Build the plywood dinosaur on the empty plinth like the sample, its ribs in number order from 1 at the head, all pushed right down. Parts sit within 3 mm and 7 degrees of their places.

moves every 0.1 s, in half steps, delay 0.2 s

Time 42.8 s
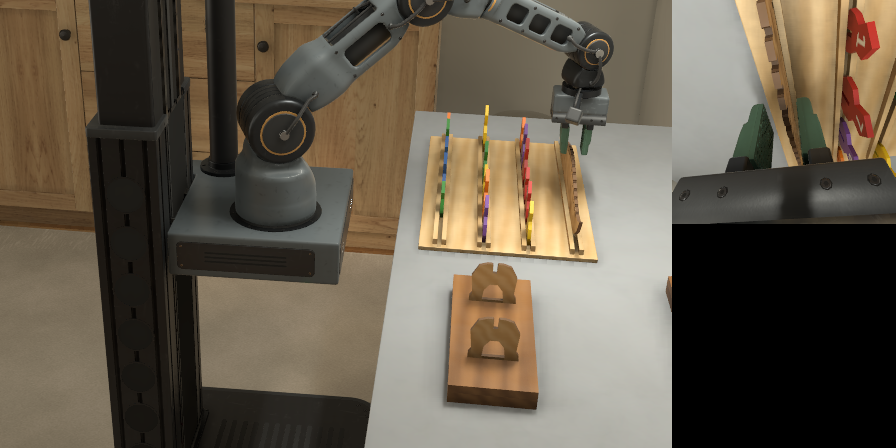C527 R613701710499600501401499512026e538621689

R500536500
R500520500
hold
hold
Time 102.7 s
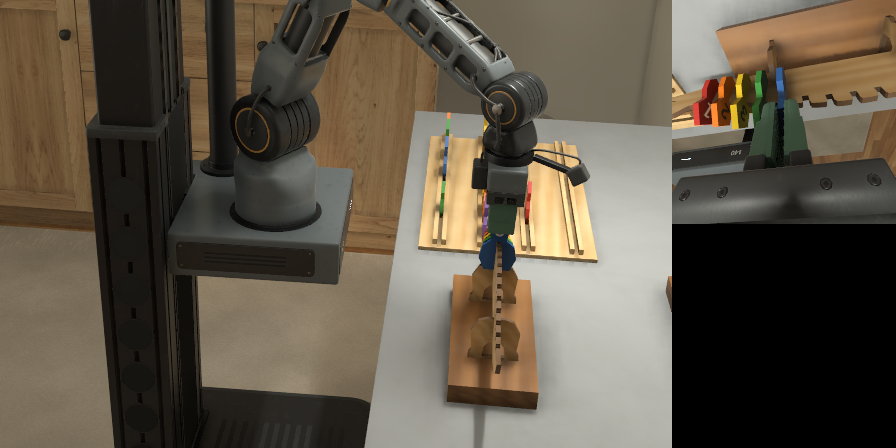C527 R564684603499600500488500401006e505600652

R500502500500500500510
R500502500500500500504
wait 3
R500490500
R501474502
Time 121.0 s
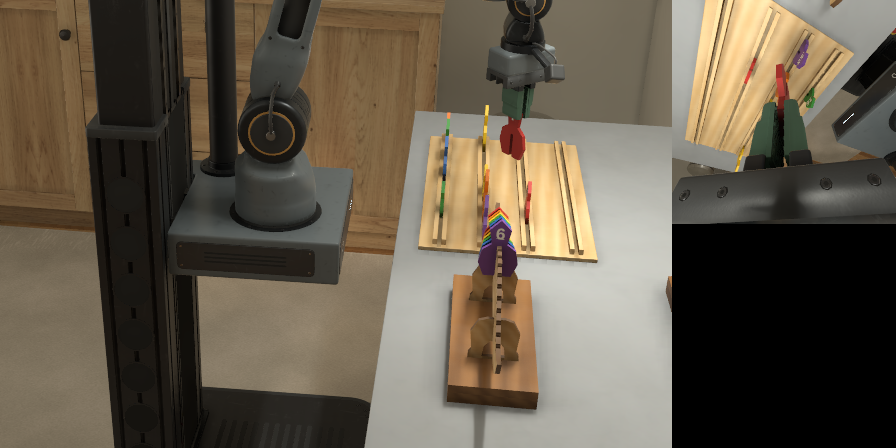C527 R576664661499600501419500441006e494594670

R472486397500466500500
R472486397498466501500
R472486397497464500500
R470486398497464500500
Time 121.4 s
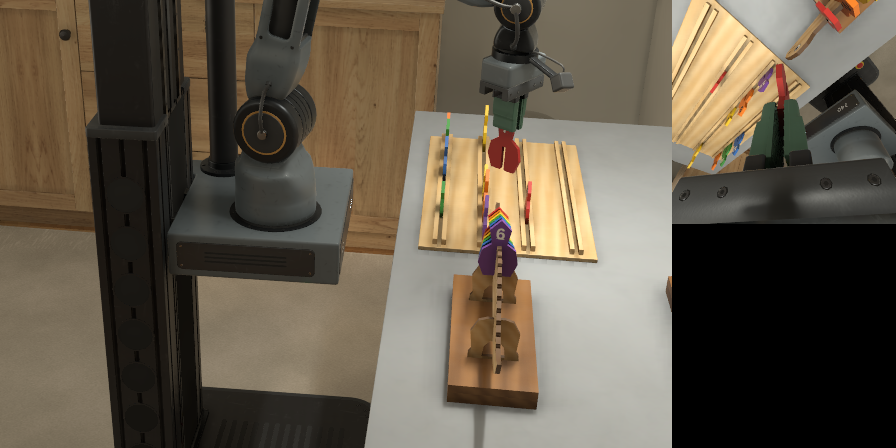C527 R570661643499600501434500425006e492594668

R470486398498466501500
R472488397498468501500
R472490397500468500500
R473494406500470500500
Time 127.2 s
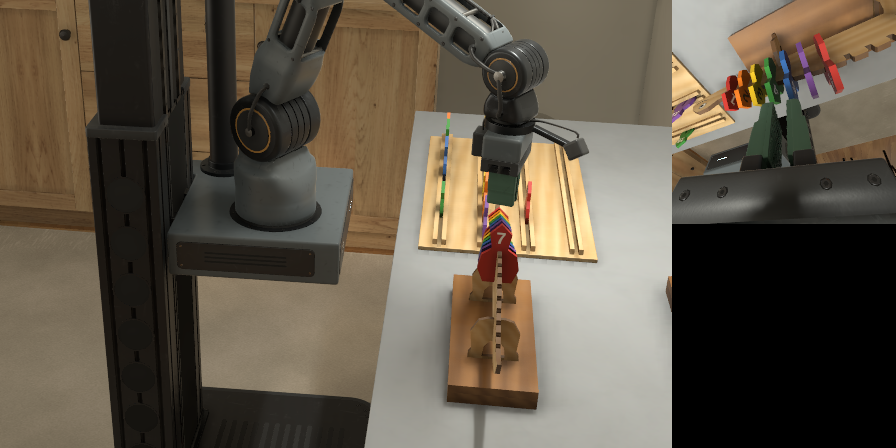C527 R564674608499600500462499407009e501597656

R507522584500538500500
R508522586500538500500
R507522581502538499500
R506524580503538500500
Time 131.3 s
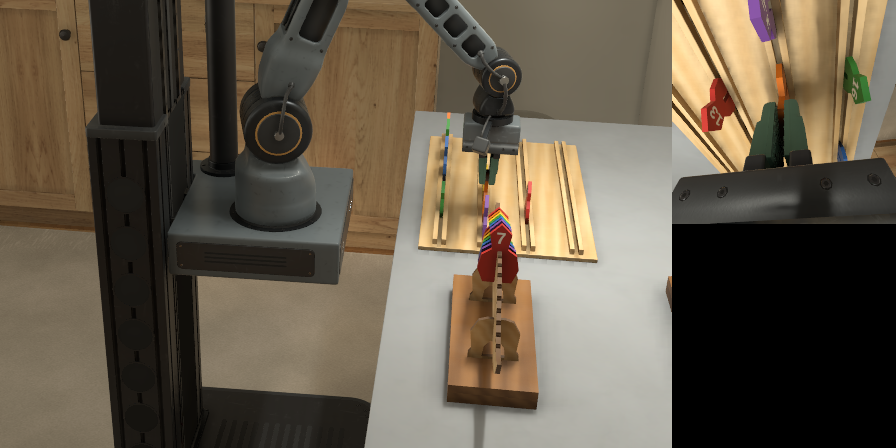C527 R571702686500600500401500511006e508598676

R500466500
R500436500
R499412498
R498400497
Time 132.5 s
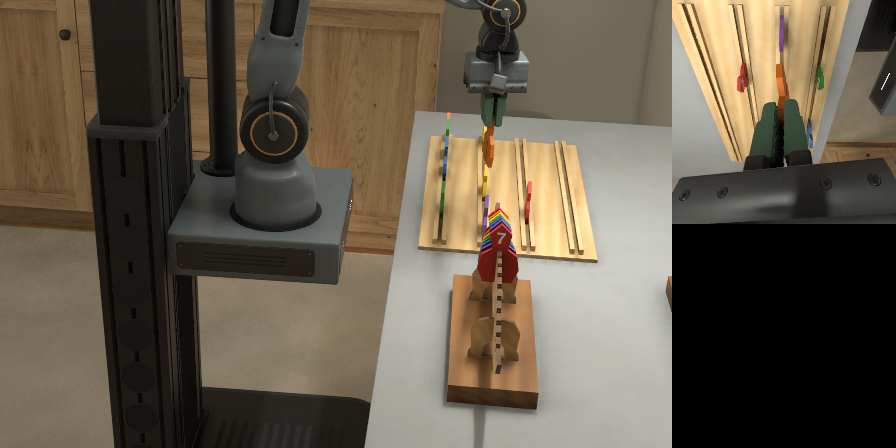C527 R568670671500600501401500489006e488593672

R487484418498462501500
R487484418500462500500
R486484416500462500500
R487484418497462500500
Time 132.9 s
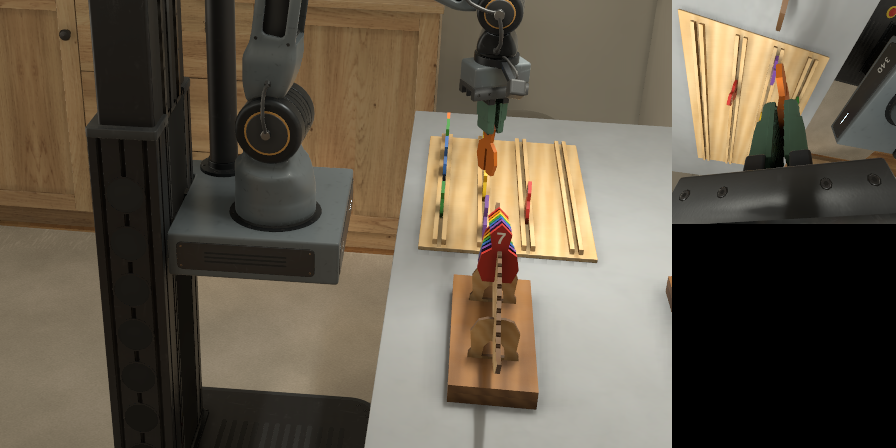C527 R565666654499600501408500461006e486593671

R487484418497462500500
R487484418498464501500
R487484418498464501500
R487484418500462500500
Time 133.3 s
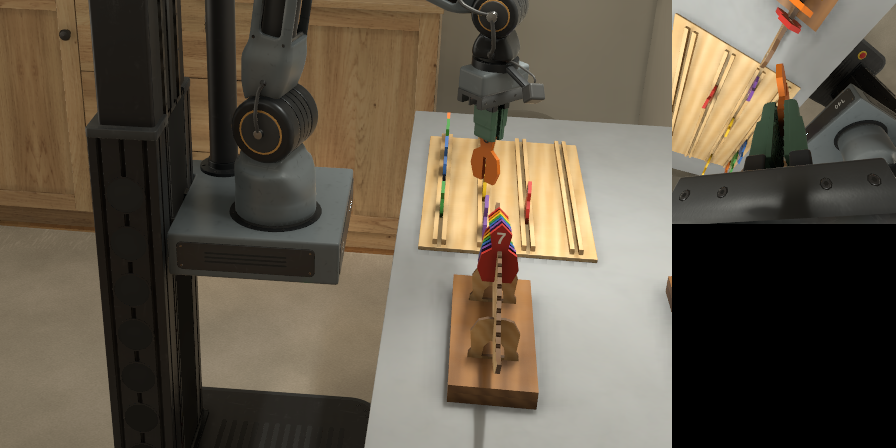C527 R562661634500600500425500434006e488593668

R487484418500462500500
R485482412498464501500
R485482412498466501500
R488486427500466500500
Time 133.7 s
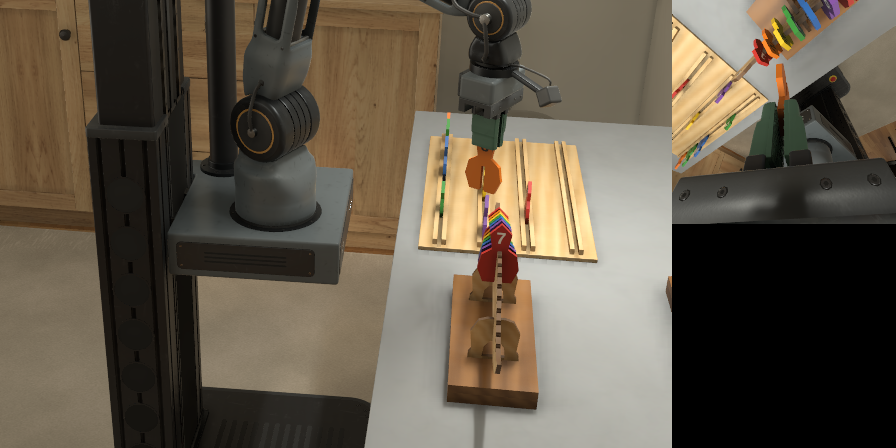C527 R559657618500600501443500418006e491594665

R492492441499466498500
R490496438497466500500
R487500428498468501500
R490506435500472500500
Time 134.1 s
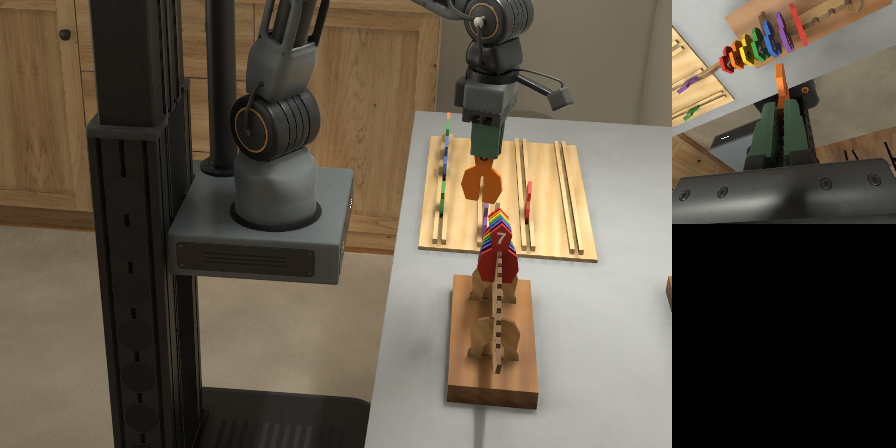C527 R556654602500600501466500406006e495595658

R493510456500478500500
R497508480
hold
hold
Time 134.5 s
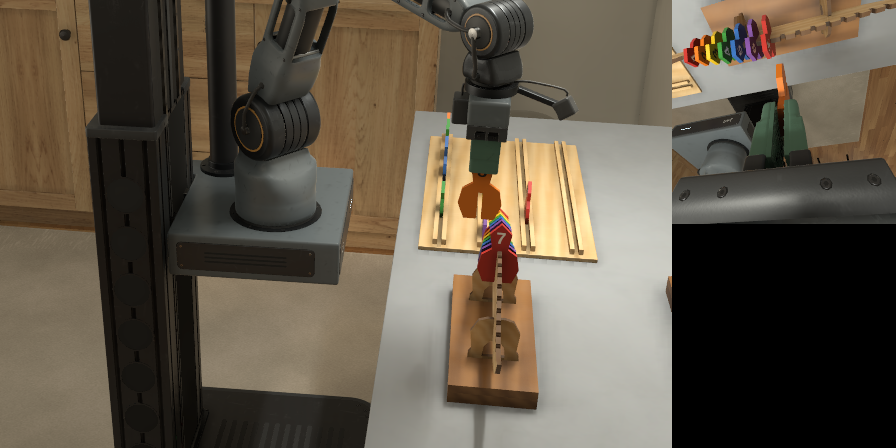C527 R554654589499600500486500401006e498598651

hold
R500502500500498500500
R501504502
R510510500
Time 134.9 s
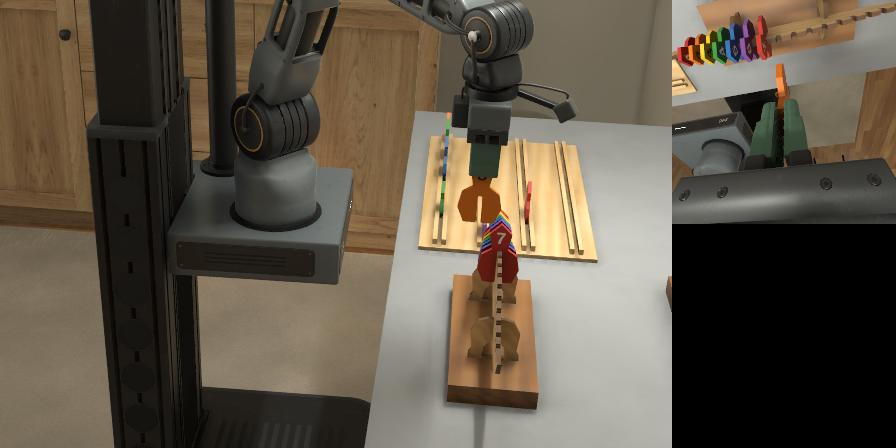C527 R554655588499600500487500401006e499598651

R522520499
R534536495
R540548493
R531552495
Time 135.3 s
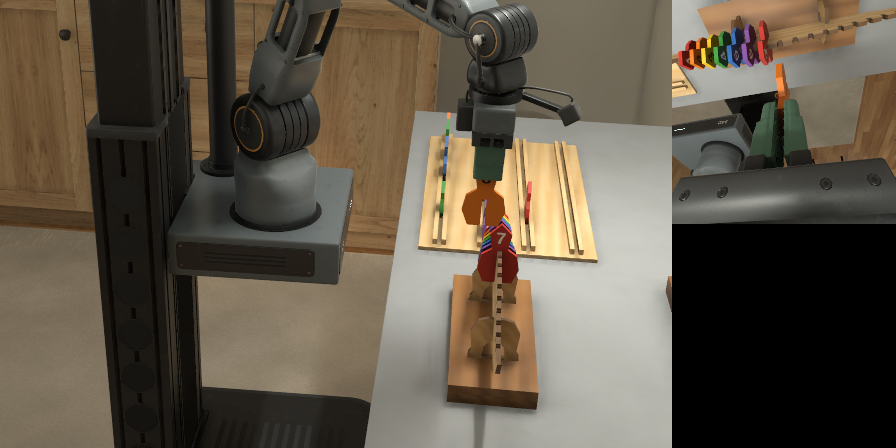C527 R556656588499600500488500401006e500599650

R516546498
R503538500
R500534500
R500530500
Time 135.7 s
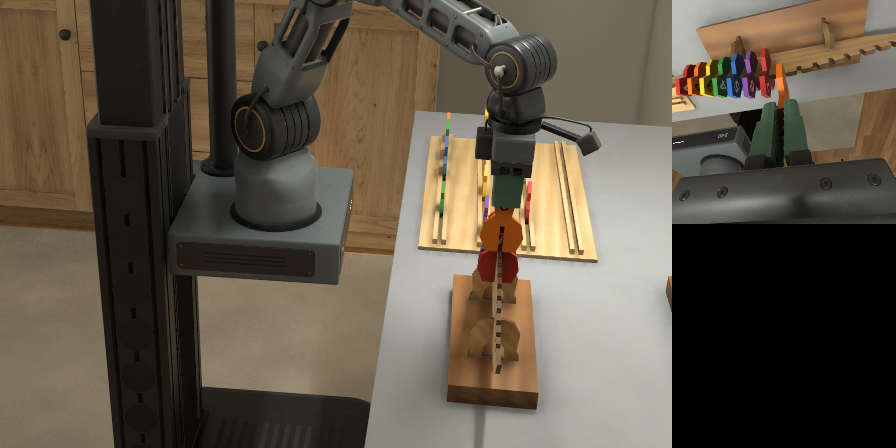C527 R562666587499600500488500401006e505602646

R500530500
R500530500
R500530500
R500530500
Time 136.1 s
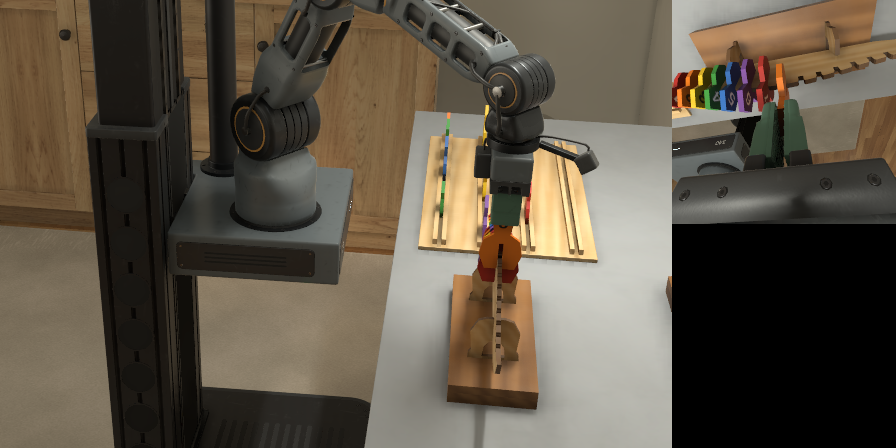C527 R563673587499600500488500401006e506602645

R500530500
R500526500
R500518500
R500510500
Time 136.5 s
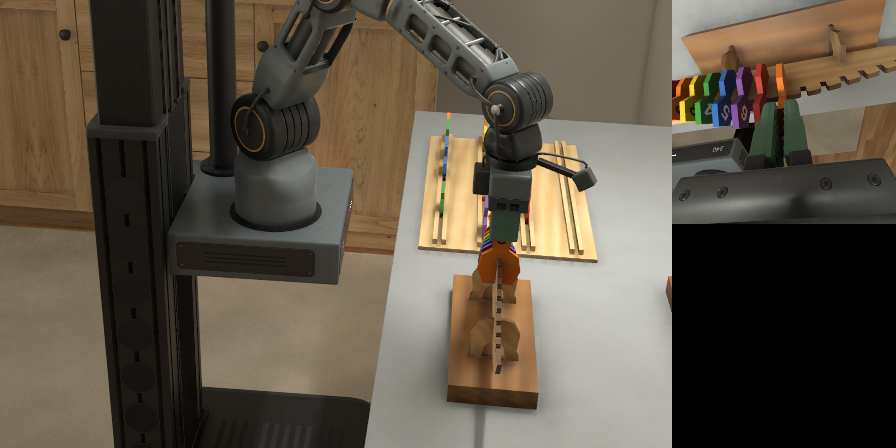C527 R562679587499600500488500401006e507603644

hold
hold
R500502500
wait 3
R500502500500500500510
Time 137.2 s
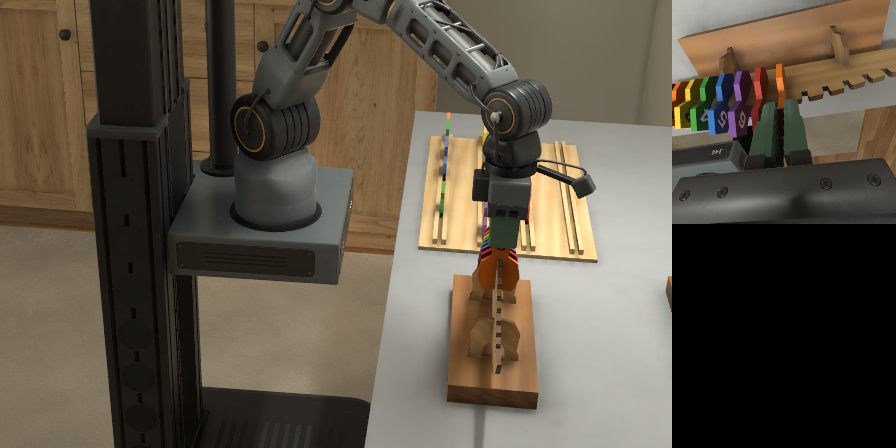C527 R562681587499600500488500401006e507603644

R500502500500500500504
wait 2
R500498500
R500482500
R500468510500502500500
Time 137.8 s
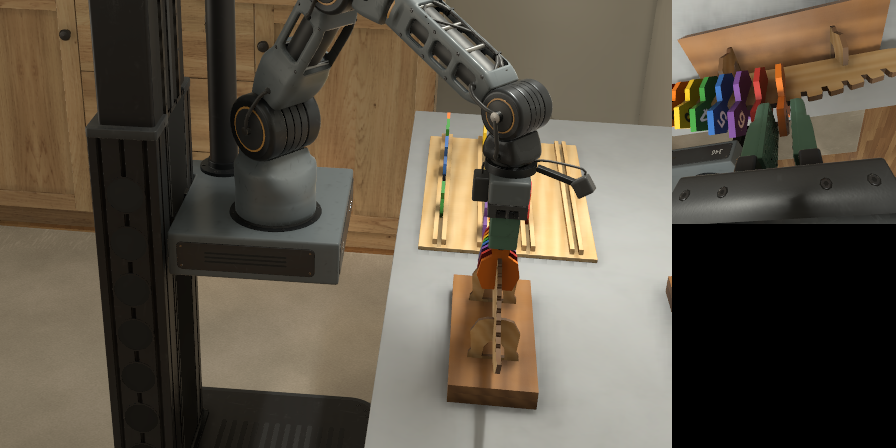C527 R562681587499600500488500401010e507603644

R502458536500508500500
R506466565500516500500
R509486590500524500500
R510508605500526500517
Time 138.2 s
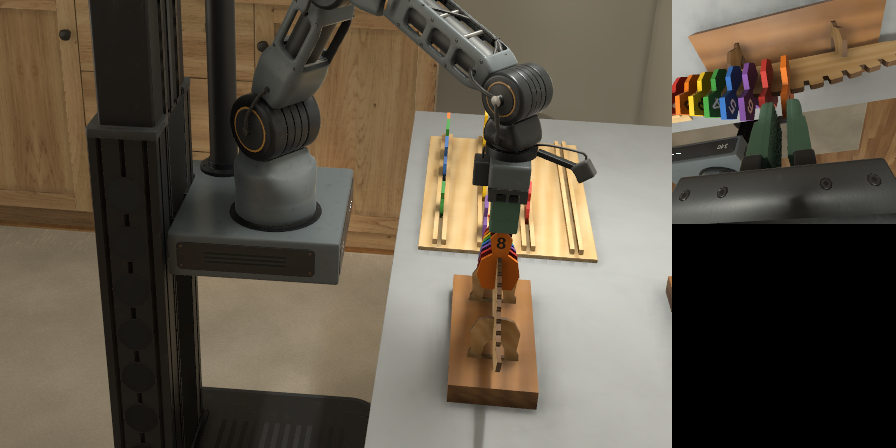C527 R563673592499600500484500401009e504600650

R510516609500528500500
R511518611500528500500
R510518609502528499500
R510516609503528500500
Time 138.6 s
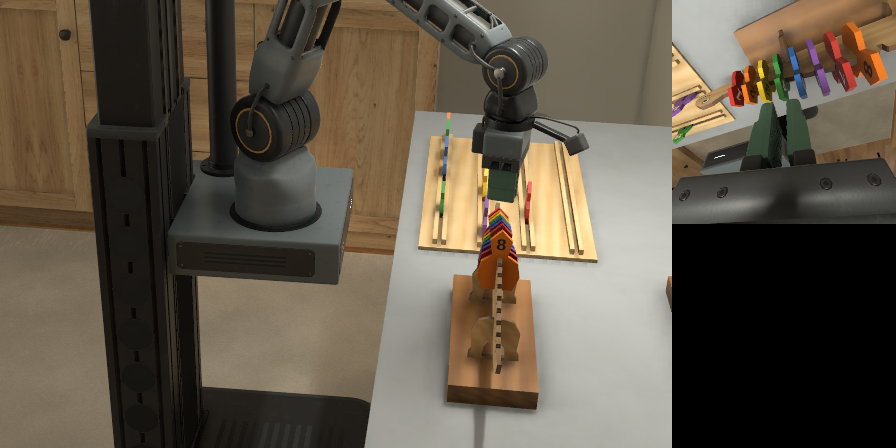C527 R565674612499600499467499406013e500597658

R510516609503528500500
R511518611502528499500
R510516612502528499500
R510516612501528502500
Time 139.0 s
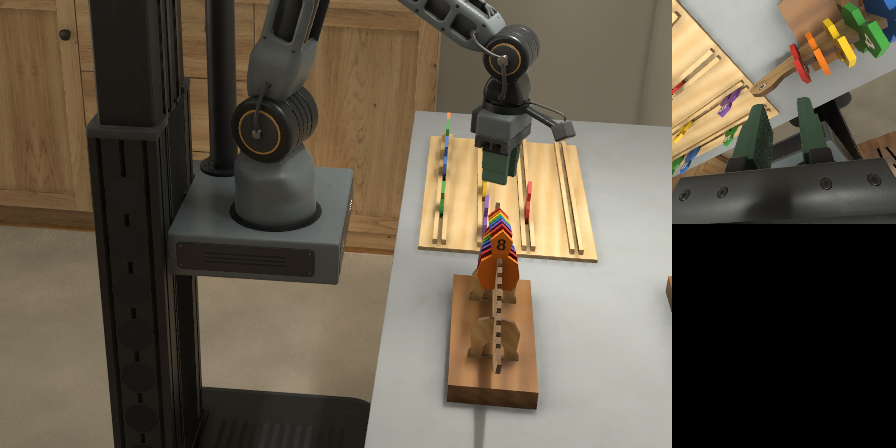C527 R567677635499600500448499415026e496595666

R511518611501528502500
R511518611502526499500
R511516611502526499500
R511516611502528499500
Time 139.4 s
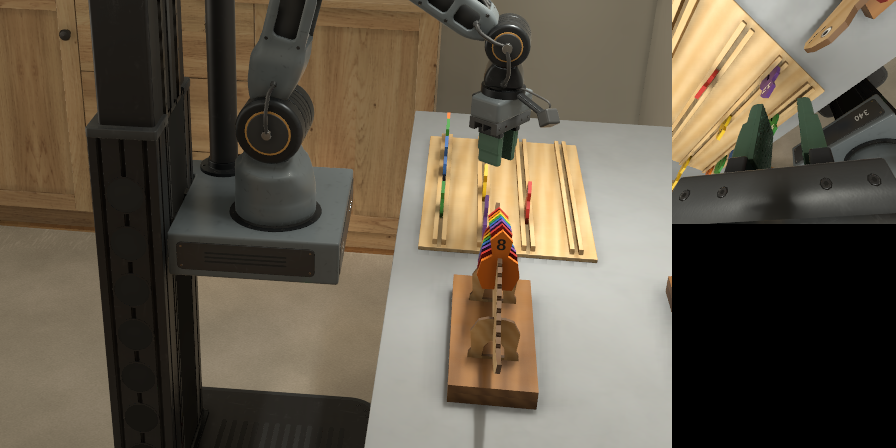C527 R569680659499600499431499428026e494594670

R513518612503528500500
R510518612503528500500
R511518611501528502500
R512516611500528500500
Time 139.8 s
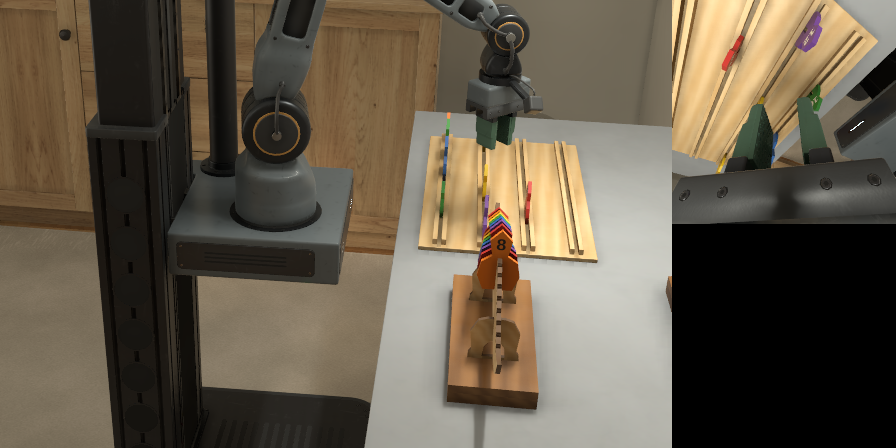C527 R572683683500600500418499443026e497595674

R513516612502528499500
R511516613502528499500
R511518611503528500500
R511518611503528500500
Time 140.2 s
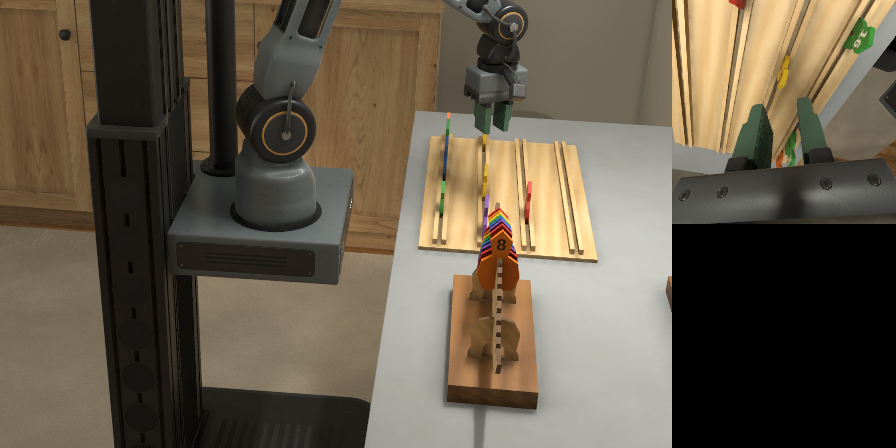C527 R574686707499600500408499462026e504597681

R511516611502528499500
R510516612500528500500
R511518613500528500500
R512518611502526499500
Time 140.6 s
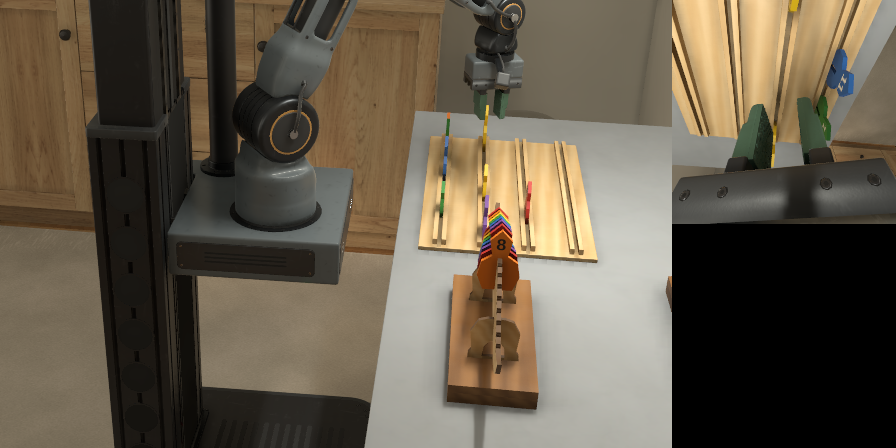C527 R576689730500600500402500482026e512602691

R511518606502526499500
R510516595501524502500
R508512571501518502500
R506508542502510499500
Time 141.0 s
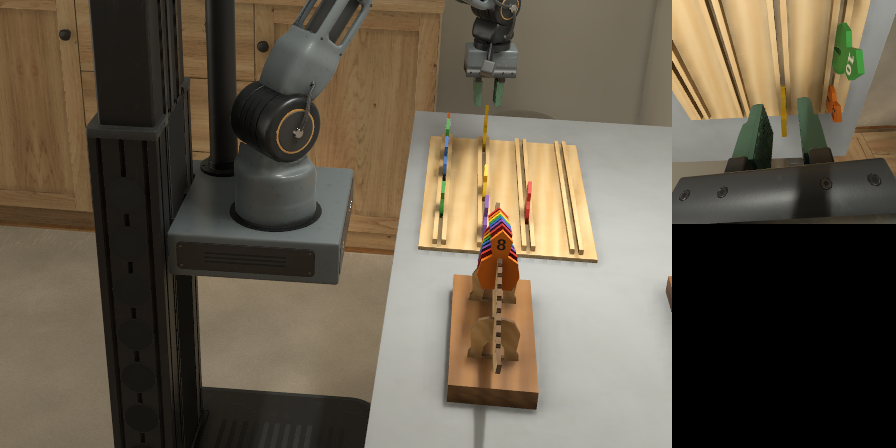C527 R578692754500600500400500502026e518611704

R503504518502504499500
R501504504
hold
hold
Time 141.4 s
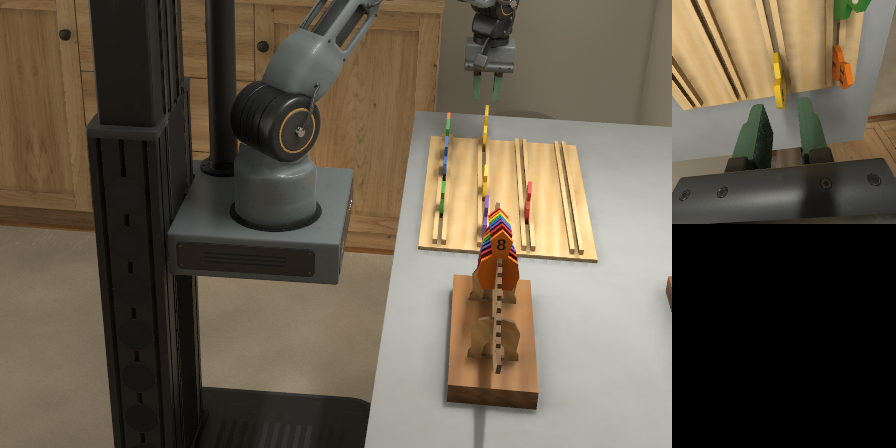C527 R580693764499600500401499512026e521616710

R503510498500500500489
R508518497
R506530498
R503536498
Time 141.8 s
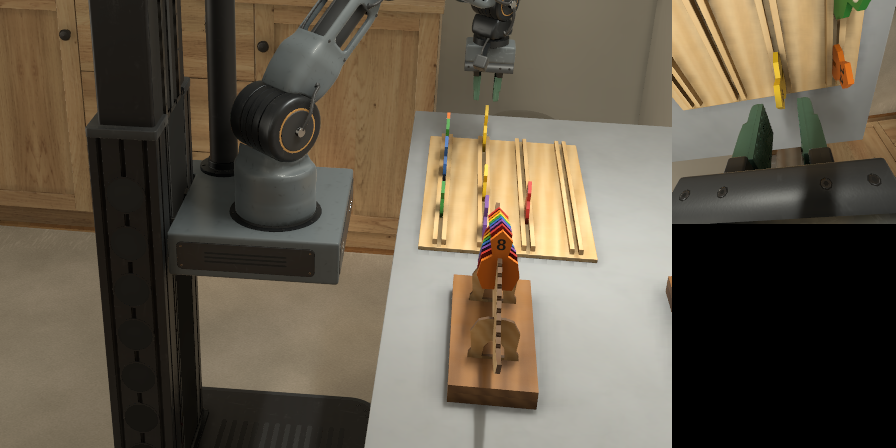C527 R580694764500600500401500512026e521616710

R502534499
R502524499
R500512500
hold
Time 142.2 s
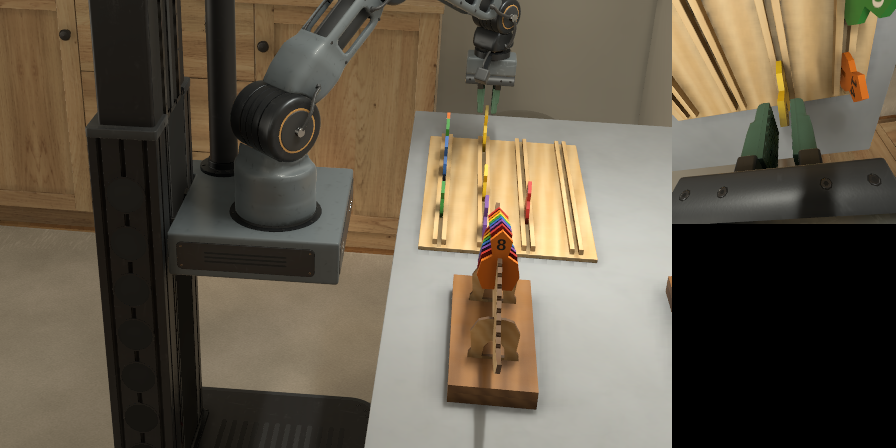C527 R581701764499600500401499512015e523619711

hold
R500502500500500500484
hold
hold
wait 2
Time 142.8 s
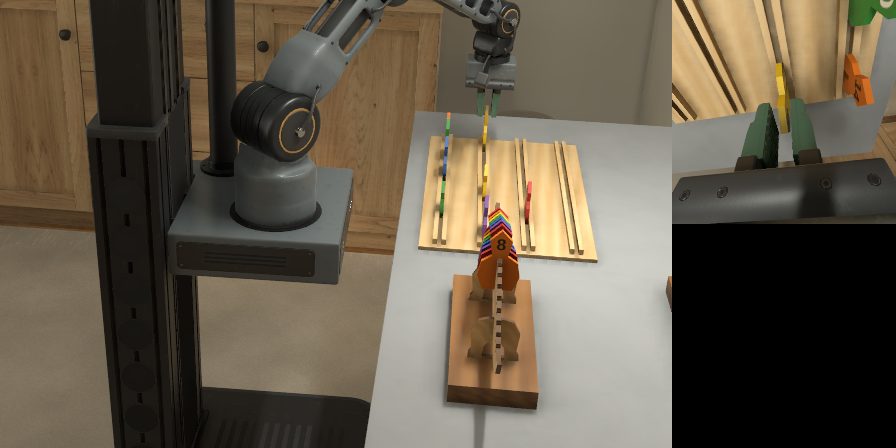C527 R581702764499600500401499512015e523619712

hold
R500494500
R500480500
R500452500
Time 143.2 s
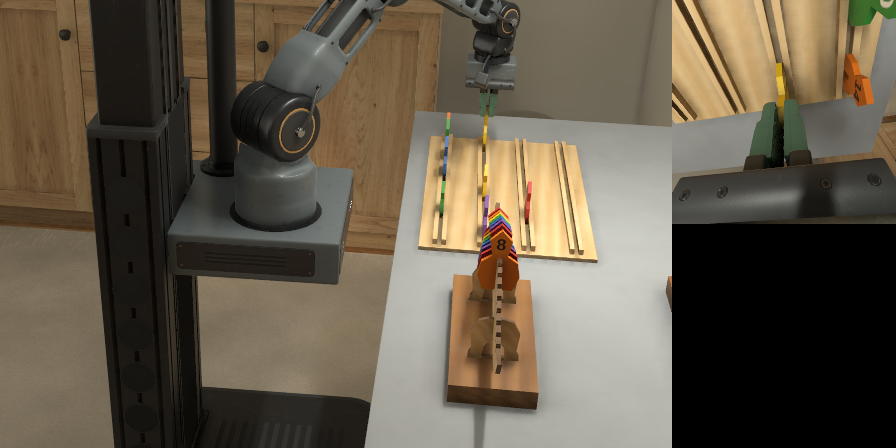C527 R581702764499600500401499512006e523619712

R500424500
R498404497
R497398492
R495414469500494500500
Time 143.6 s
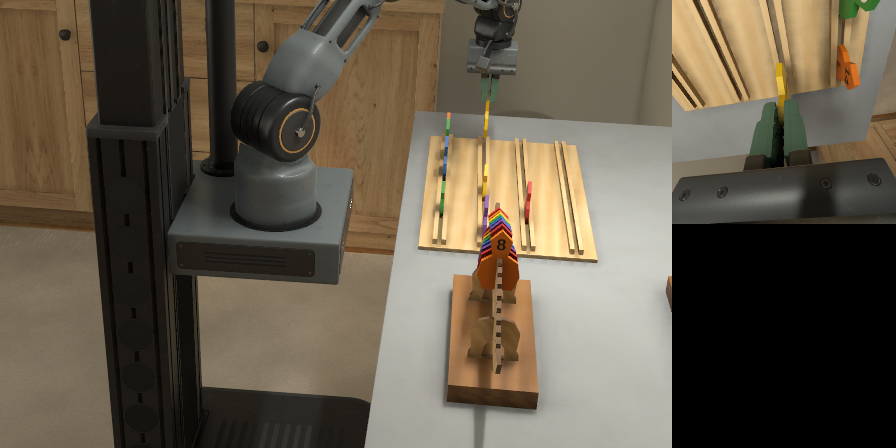C527 R581692764500600500401500512006e521616710

R492446434500484500500
R489472407500476500500
R486484396498474501500
R485488395498474501500
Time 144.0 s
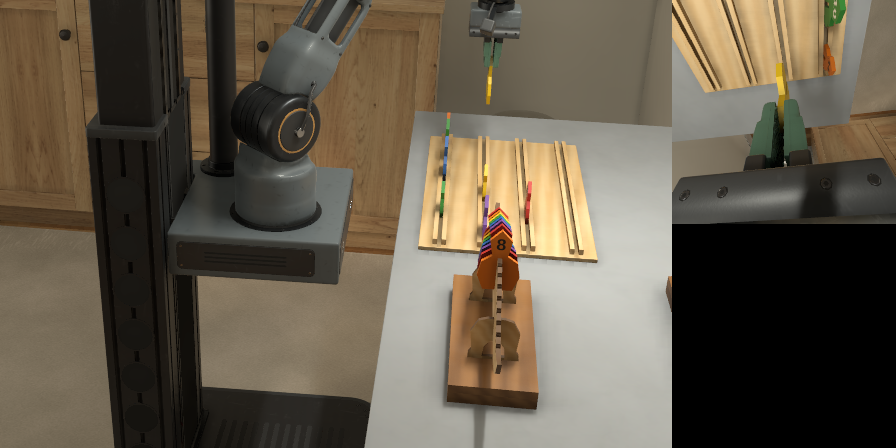C527 R580674757500600501400500506006e516609703

R485490395500474500500
R486490393499474498500
R486490393497474500500
R485488395498474501500
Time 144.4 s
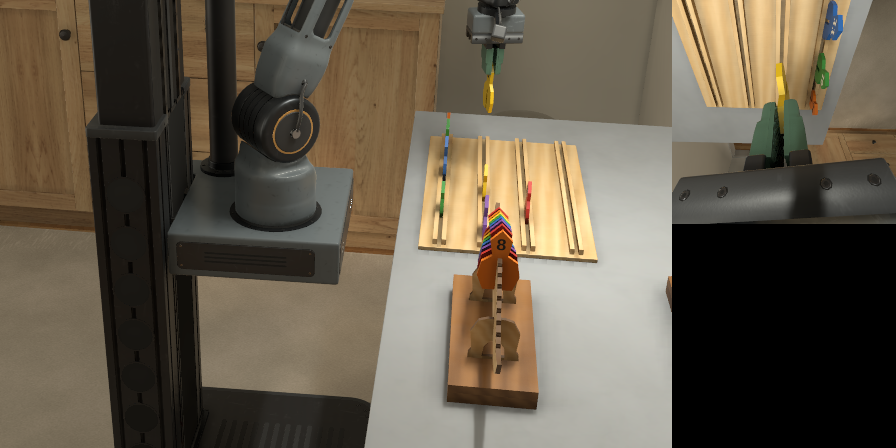C527 R576670734500600501401500487006e507600690

R485488395498474501500
R486490393500474500500
R486490393500474500500
R486490393497474500500
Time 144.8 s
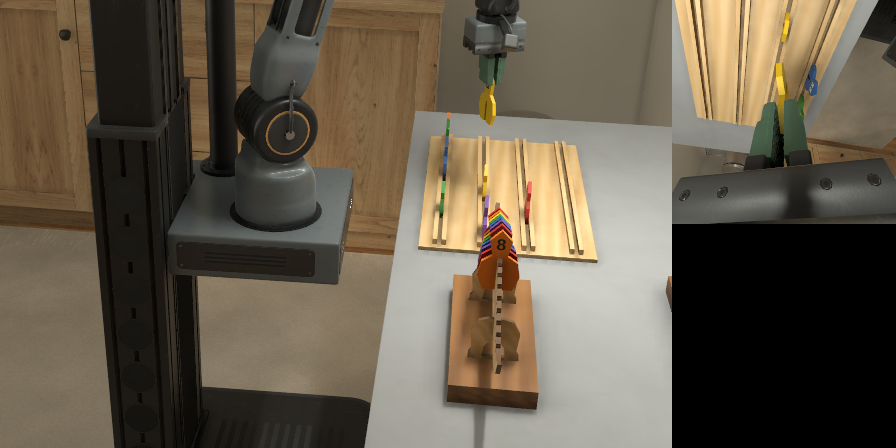C527 R573667711500600501405500467006e498595680

R485490395497474500500
R486490393498472501500
R486488393498474501500
R486488393498474501500
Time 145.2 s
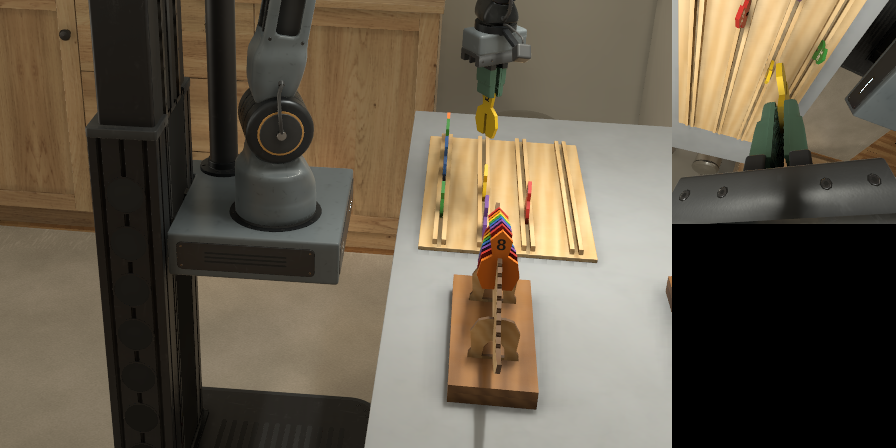C527 R569664686500600501415500447006e487593673

R486490393500474500500
R485490392499474498500
R485490392497474500500
R486490393498474501500
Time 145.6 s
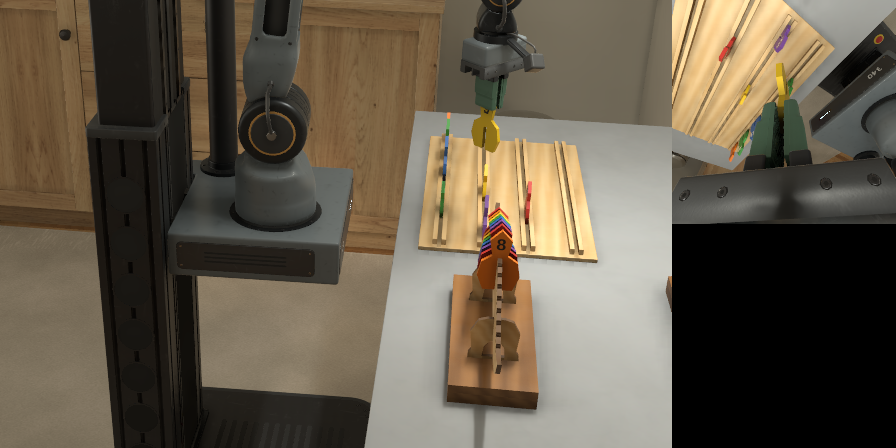C527 R566661663499600501427500432006e484593672

R488490392498474501500
R485488392497474500500
R484490393498474501500
R486490393500474500500
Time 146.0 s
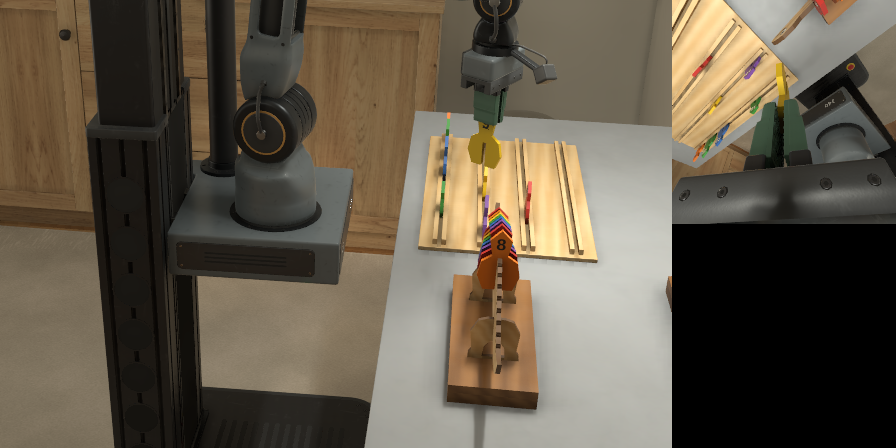C527 R563658643499600501440500420006e485593671

R488490392500474500500
R485490392497474500500
R487490391497476500500
R488492402498478501500
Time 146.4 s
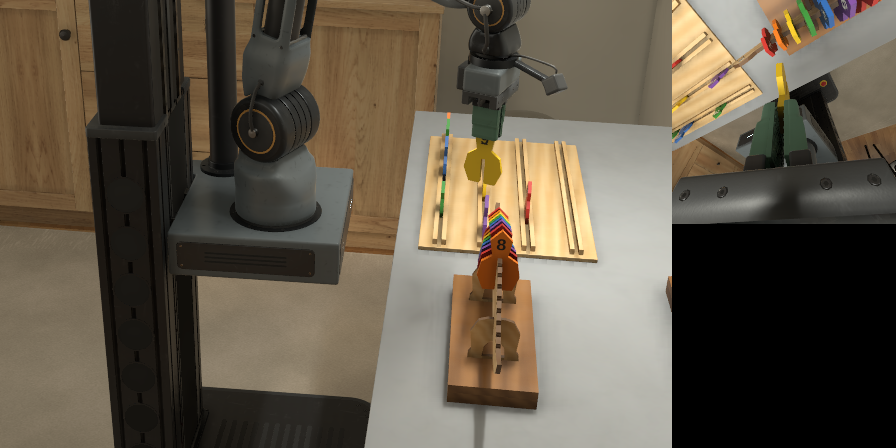C527 R559655620499600501456501410006e490594666

R490494415498478501500
R491498420498478501500
R489502417500478500500
R489506421500480500500
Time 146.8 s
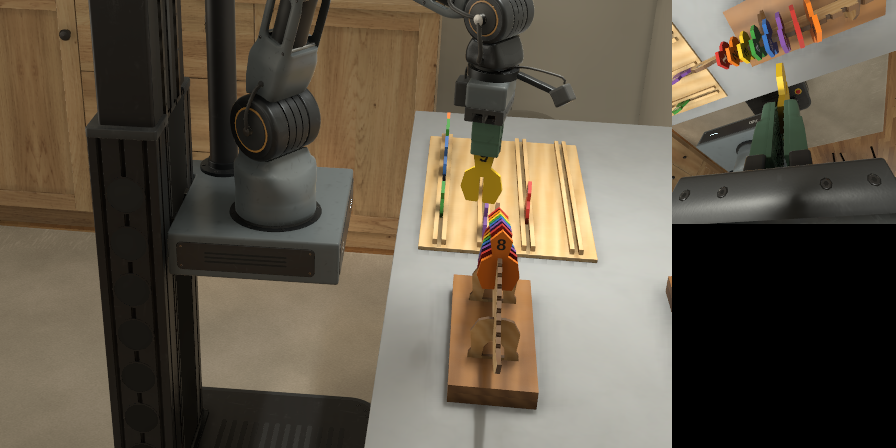C527 R556653600499600500473500404006e495596658

R492508441499486498500
R496508468497492500500
R499506488
R500504500500500500500
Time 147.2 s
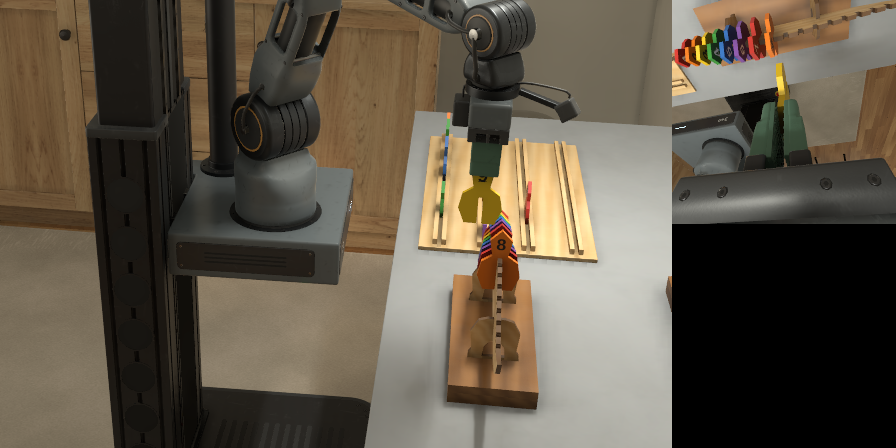C527 R554653583499600500487500401006e500599648

hold
R500502500
R506508498
R516516498
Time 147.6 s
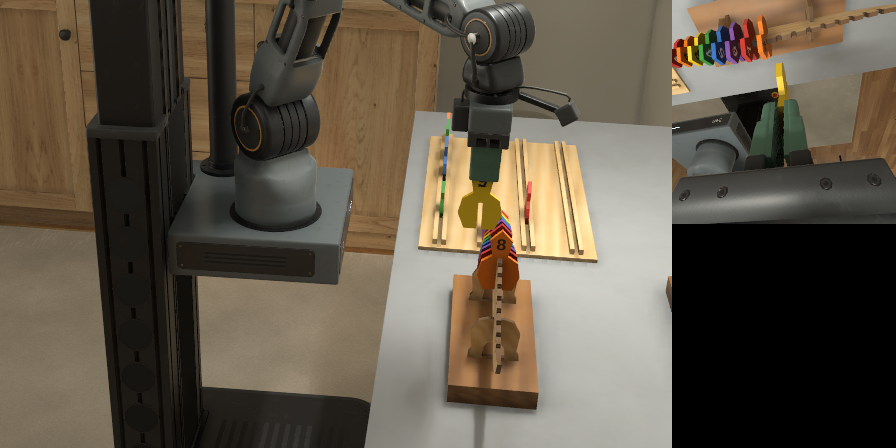C527 R553654582499600500488500401006e500599648

R527530500
R538544497
R535552497
R523550498
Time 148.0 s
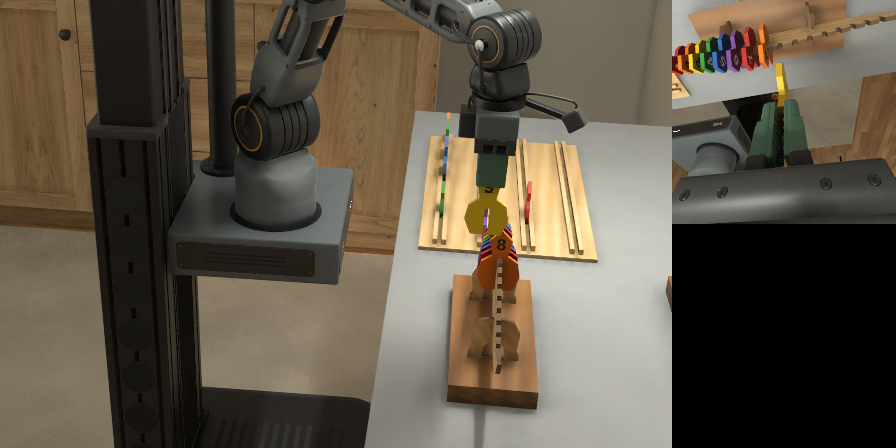C527 R557657582499600500488500401006e502601646

R509542499
R502536499
R500532500
R498530501
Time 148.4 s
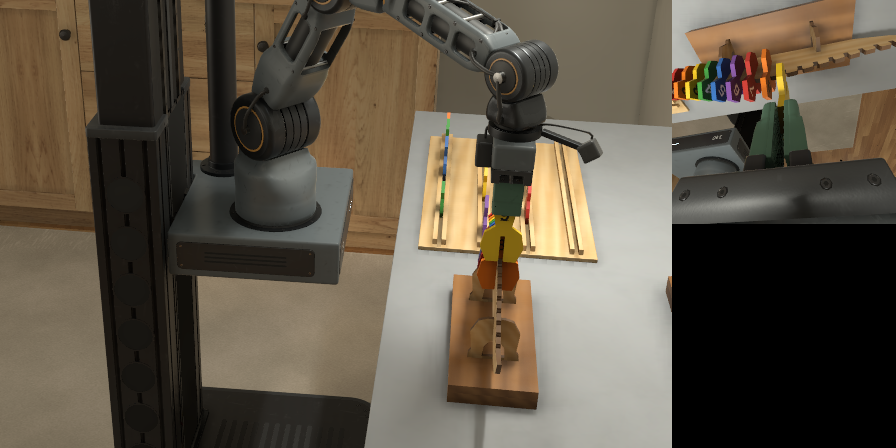C527 R562667582499600500488500401006e506603643

R500530500
R500530500
R500530500
R500530500
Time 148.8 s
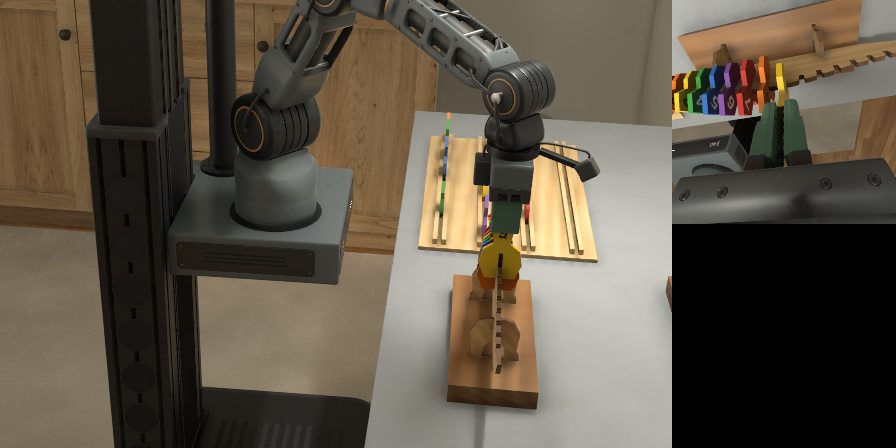C527 R562673582499600500488500401006e507604642

R500528500
R500522500
R500514500
hold
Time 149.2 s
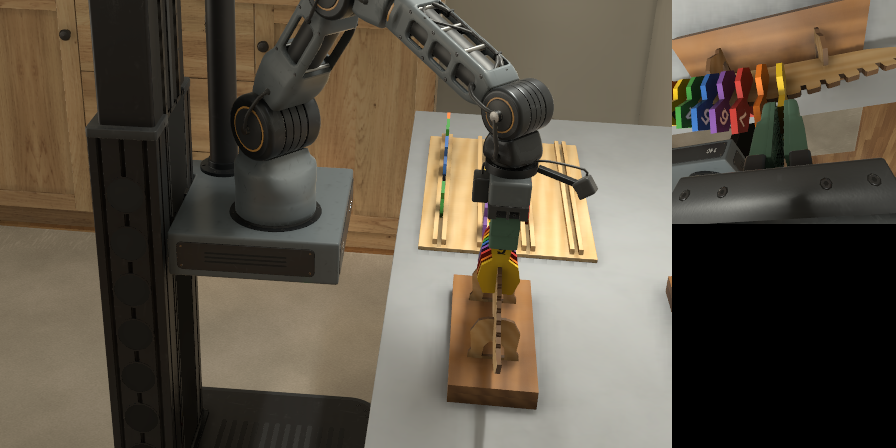C527 R562679582499600500488500401006e508605641

hold
R500502500
hold
hold
hold
R500502500500500500510
R500502500500500500504
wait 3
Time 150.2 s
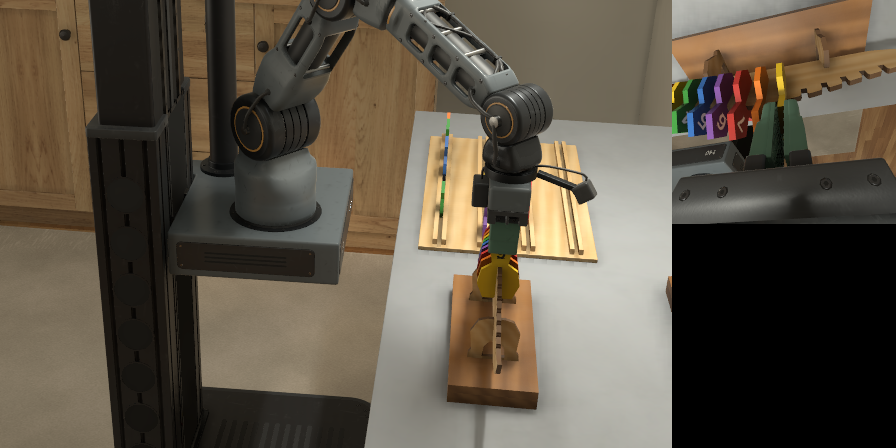C527 R562680582499600500488500401006e508605641

hold
R500496500
R500484500
R500470510500502500500
